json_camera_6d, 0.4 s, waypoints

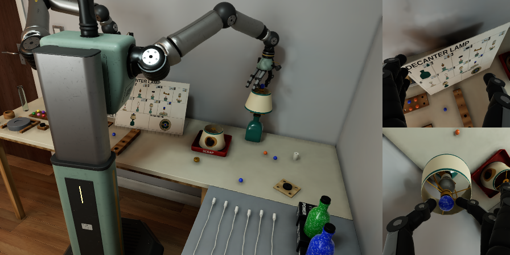R 377 -225 1476, -5 87 49, -84 23 -49, 31, tips 0 -26 145, 23 89 140, 0 23 146, -23 87 140. L -319 -360 1541, 33 52 79, 77 34 -54, 126, tips 0 73 145, 23 -71 147, 0 -71 146, -23 -71 147. Base. Camera 826, 5 -88 -48
{"right": {"position": [0.377, -0.225, 1.476], "rotation": [0.540, 0.433, -0.722, -0.840, 0.226, -0.493], "gripper": 0.031, "thumb": [0.000, -0.026, 0.145], "index": [0.023, 0.089, 0.140], "middle": [0.000, 0.023, 0.146], "ring": [-0.023, 0.087, 0.140]}, "left": {"position": [-0.319, -0.360, 1.541], "rotation": [0.548, -0.785, 0.289, 0.770, 0.339, -0.541], "gripper": 0.126, "thumb": [0.000, 0.073, 0.145], "index": [0.023, -0.071, 0.147], "middle": [0.000, -0.071, 0.146], "ring": [-0.023, -0.071, 0.147]}, "base": [0.000, 0.000, 0.000]}

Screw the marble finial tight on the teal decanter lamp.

{"right": {"position": [0.376, -0.226, 1.476], "rotation": [0.992, 0.105, -0.071, -0.113, 0.472, -0.874], "gripper": 0.031, "thumb": [0.000, -0.026, 0.145], "index": [0.023, 0.101, 0.130], "middle": [0.000, 0.025, 0.146], "ring": [-0.023, 0.102, 0.130]}, "left": {"position": [-0.320, -0.360, 1.541], "rotation": [0.545, -0.787, 0.288, 0.772, 0.336, -0.540], "gripper": 0.126, "thumb": [0.000, 0.073, 0.145], "index": [0.023, -0.071, 0.146], "middle": [0.000, -0.070, 0.146], "ring": [-0.023, -0.072, 0.146]}, "base": [0.000, 0.000, 0.000]}
